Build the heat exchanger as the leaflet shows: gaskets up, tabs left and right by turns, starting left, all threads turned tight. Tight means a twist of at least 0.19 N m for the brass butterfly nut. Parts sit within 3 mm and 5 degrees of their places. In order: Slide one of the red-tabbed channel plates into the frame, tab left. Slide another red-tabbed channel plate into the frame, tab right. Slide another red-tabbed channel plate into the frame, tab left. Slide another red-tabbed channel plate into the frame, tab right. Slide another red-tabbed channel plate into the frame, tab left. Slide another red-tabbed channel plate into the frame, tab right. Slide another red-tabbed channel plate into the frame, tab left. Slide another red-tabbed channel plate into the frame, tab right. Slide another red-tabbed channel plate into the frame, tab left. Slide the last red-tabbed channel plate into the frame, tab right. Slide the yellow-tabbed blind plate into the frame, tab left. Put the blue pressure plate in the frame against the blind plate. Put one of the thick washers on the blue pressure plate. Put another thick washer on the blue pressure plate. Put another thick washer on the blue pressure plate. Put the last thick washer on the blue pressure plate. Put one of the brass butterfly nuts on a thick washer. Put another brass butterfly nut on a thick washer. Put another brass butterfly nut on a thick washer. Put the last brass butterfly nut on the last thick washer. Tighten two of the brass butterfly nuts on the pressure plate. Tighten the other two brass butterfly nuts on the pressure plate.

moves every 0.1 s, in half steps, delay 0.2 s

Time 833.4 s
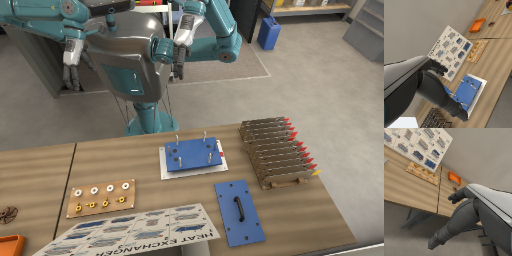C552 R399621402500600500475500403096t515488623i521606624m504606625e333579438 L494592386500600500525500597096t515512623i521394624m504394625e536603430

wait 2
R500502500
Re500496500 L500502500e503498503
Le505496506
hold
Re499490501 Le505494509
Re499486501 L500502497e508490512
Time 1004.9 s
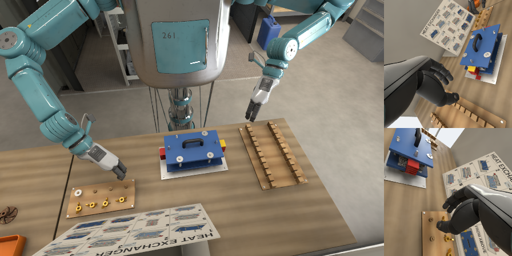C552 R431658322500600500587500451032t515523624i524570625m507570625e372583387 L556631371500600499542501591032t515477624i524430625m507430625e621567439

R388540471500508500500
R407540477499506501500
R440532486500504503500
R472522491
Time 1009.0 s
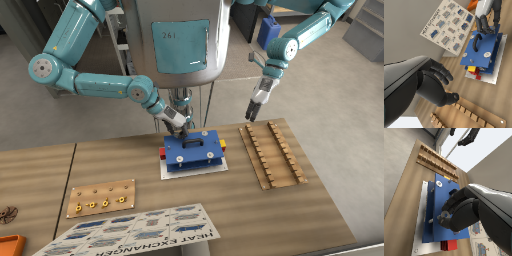C552 R488653362500600499594500465016t515532624i523562625m506564625e393599379 L556631371500600499542501591032t515477624i524430625m507430625e621567439

hold
R499500501
R497502503
R498506504
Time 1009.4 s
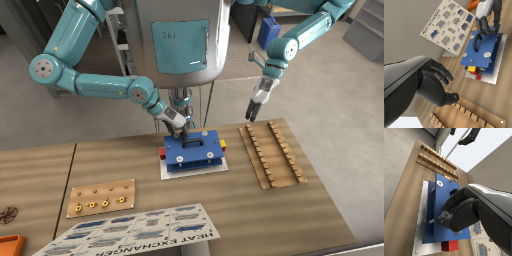C552 R488653362500600499594500465016t515532624i523562625m506564625e393599379 L556631371500600499542501591032t515477624i524430625m507430625e621567439

R498508507t500505499i500499500
R500510506t500502500m500499500
R499510501t500499500i500501500m500501500
R500508500t500499500i500501500m500501500
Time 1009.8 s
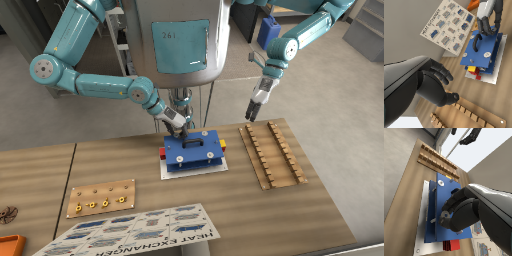C552 R487654363500600499594500465016t515532624i523562625m506564625e393599380 L556631371500600499542501591032t515477624i524430625m507430625e621567439

Rt500498500i500502500m500502500
Rt500498500i500503500m500503500
Rt500494500i500506500m500506500
R500500500m500506500
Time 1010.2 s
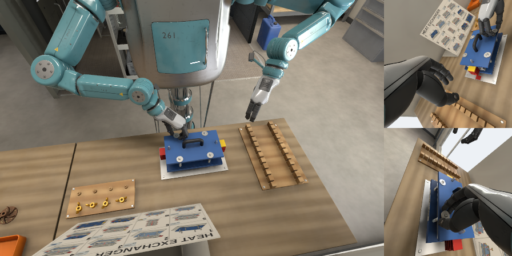C552 R487656363500600499594500465020t515530624i523564625m506566625e393600380 L556631371500600499542501591032t515477624i524430625m507430625e621567439

R499496499i500505500m500505500
R497482494500502500500t500498500m500503500
R492468488500506500500m500499500
R477462472500516500500
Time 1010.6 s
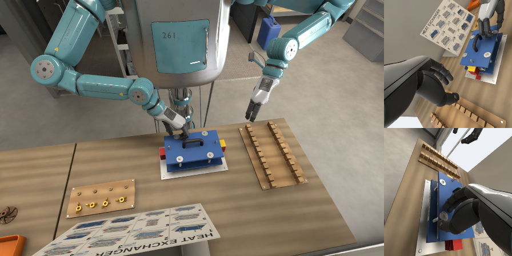C552 R487655363500600499594500465032t515525624i523570625m506572625e392599380 L556631371500600499542501591032t515477624i524430625m507430625e621567439

R458464452501528501500
R437474427501542501500m500499500
R423490410500552500500
R417510403500556500500
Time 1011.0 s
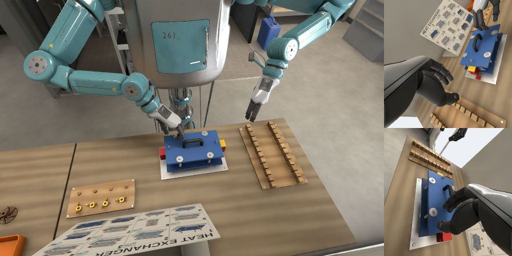C552 R481647355500600500587500451032t515524624i523571625m506571625e387595380 L556631371500600499542501591032t515477624i524430625m507430625e621567439

R418526404500556500500
R419542406500554500500
R419552409500552500500e500510508
R421558410499552501500e510514502
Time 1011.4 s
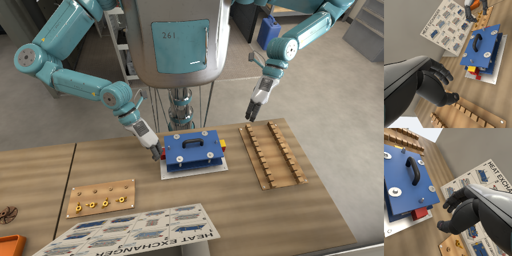C552 R463650335500600500561500421032t515524624i523571625m506570625e382594384 L556631371500600499542501591032t515477624i524430625m507430625e621567439

R425560412499552501500e520520498
R434560422497546500500e526524495
R447556438497538500500
R467542459499524501500
